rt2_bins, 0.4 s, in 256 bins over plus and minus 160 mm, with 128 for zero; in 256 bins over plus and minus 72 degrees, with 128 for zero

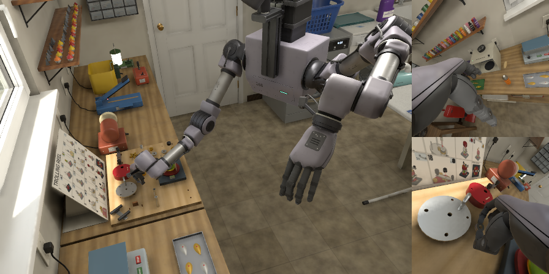R 569 -403 33, -1 -3 -100, -20 -98 3, 7, tips 15 29 108, 22 59 110, 5 44 65, -12 42 57, -27 39 53. L 592 425 556, 0 0 -100, -100 0 0, 96, tips 15 12 123, 26 -105 124, 5 -106 125, -16 -106 122, -40 -102 103. Base. Camera 1147 696 1127, -56 -59 -59, -69 72 -7

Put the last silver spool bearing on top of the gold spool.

0 128 128 138 128 128 128 255 128 128 128 128 128 128 128 128 128 128 128 128 128 128 128 128 128 128 128 128 128 0 128 128 128 128 128 128 128 128 128 128 128 128 128 128 128 128 128 128
